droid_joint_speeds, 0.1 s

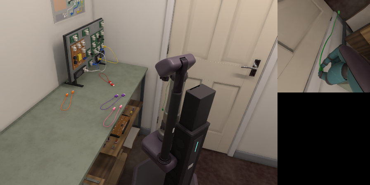R joints 48 5 11 107 -22 19 -150, 471 -371 882, 67 -74 -4, 1 7 -100, 1, tips 14 36 124, 16 59 126, 7 45 62, -10 43 55, -22 42 51. Torso joints 372. Base. Camera -578 843 1667, 64 -55 -53, -62 -78 7

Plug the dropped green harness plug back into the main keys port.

[-0.07, 0.04, -0.09, 0.07, -0.08, -0.11, 0.08, 1.00, 0.000, 0.000, 0.000, 0.000, 0.000, 0.000, 0.000, 0.000, 0.000, 0.000, 0.000, 0.000, 0.000, 0.000, 0.000, 0.091, 0.000, 0.000, 0.00]
